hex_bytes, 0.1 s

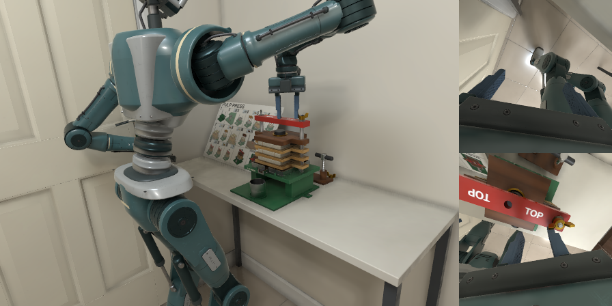R 178 184 958, 1 100 -1, 95 -1 -31, 44. L -299 524 1143, 4 99 -10, 83 -9 -55, 110. Base. Camera 1239, -2 30 95, 100 7 0

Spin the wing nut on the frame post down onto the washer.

8658227FF7F37FB7149A6800800800800800800000800800800
